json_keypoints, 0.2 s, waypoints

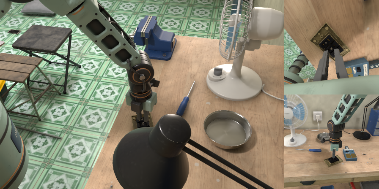R 554 -204 36, 0 0 -100, 59 -80 0, 14. Camera 269 -782 775, 32 65 -69, 87 -49 -5
{"arm": {"points": [554.3, -204.1, 156.4, 544.2, -190.3, 36.4, 564.2, -217.4, 36.3]}}

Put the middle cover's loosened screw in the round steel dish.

{"arm": {"points": [554.3, -204.1, 136.8, 544.3, -190.2, 16.8, 564.3, -217.3, 16.8]}}
